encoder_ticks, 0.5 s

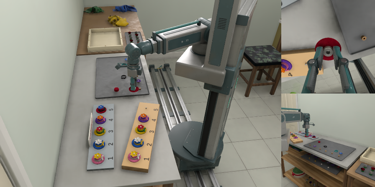R joints -54 87 10 10 0 -86 40, 334 385 109, 0 0 -100, 23 -97 0, 22. Torso joints 656. Base. Camera -261 1426 944, 38 -71 -59, -89 -46 0
1437,3032,10,10,2045,1064,2504,22,656,0,0,2048

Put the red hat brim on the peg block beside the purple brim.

1295,3033,10,10,2049,1062,2599,0,656,0,0,2048
